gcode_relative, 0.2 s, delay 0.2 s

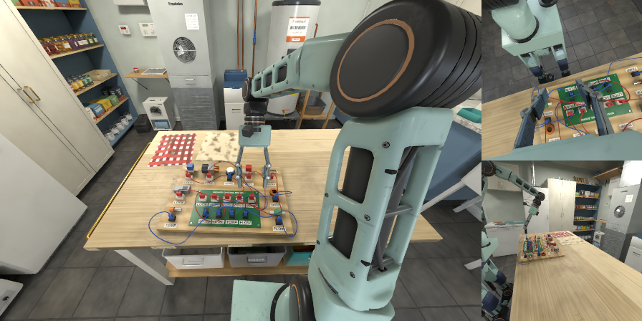R 348 123 262, -50 -1 -87, -3 100 0, 70. Base. Camera 2 140 672, 73 5 -68, 6 -100 0

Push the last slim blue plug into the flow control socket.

G4 P0
